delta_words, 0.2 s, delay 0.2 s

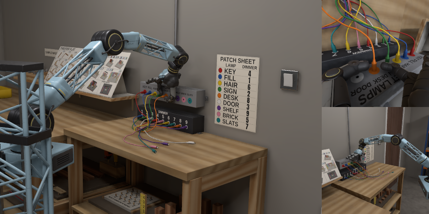R 18 403 2411, -27 86 44, -54 -51 67, 27, tips 0 -27 157, 30 125 156, 0 23 160, -30 125 156. Base. Camera 573, 0 19 98, 100 -1 0

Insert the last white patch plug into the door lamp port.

R right 2 up 15 near 23 cw 1 close 3t500503501i500500500m500499500r500500500 B500500500
